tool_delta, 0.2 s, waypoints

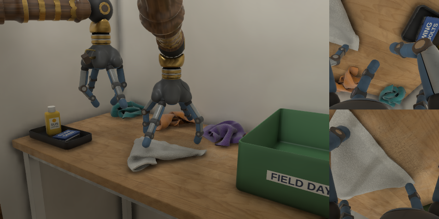R 20 293 837, 0 100 1, 87 1 -49, 163, tips 0 -93 179, 146 0 157, 0 89 179, -146 0 157. L -195 193 877, 1 100 0, -83 1 -56, 37, tips 0 28 179, 144 0 160, 0 -28 179, -144 0 159. Base. Camera 339, 0 25 97, 100 0 0

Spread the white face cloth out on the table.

R496506491500500491504t500499500i500500500m500502500r501500500 L500500500500500500499t500500501i503500497m500500500r498500498 B500500500
